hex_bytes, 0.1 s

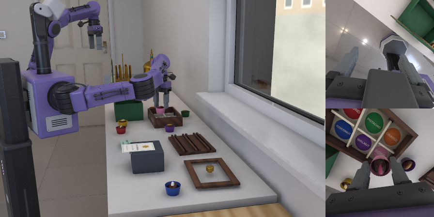R -16 405 1612, 0 100 0, 84 0 -55, 47. L -391 139 1964, 0 100 0, 56 0 -83, 94. Base. Camera 509, -1 25 97, 100 2 0

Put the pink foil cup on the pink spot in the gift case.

806801861800800800877800800800800800800000800800800
